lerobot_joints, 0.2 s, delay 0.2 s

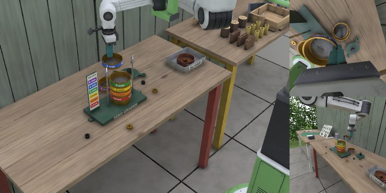R joints 31 82 -101 82 -97 78 -11, 839 117 220, 1 0 -100, 90 -44 1, 4. Torso joints 575. Base. Camera -408 1129 1201, 55 -56 -62, -71 -71 1
{"j1.pos": 30.7, "j2.pos": 81.7, "j3.pos": -100.6, "j4.pos": 81.9, "j5.pos": -97.4, "j6.pos": 78.0, "j7.pos": -11.4, "grip.pos": 5, "t1.pos": 575.2, "forward.pos": 0.0, "left.pos": 0.0, "turn_left.pos": 0.0}

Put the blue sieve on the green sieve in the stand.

{"j1.pos": 32.2, "j2.pos": 80.9, "j3.pos": -103.6, "j4.pos": 94.2, "j5.pos": -100.0, "j6.pos": 77.1, "j7.pos": -5.5, "grip.pos": 0, "t1.pos": 575.2, "forward.pos": 0.2, "left.pos": -0.2, "turn_left.pos": 0.0}
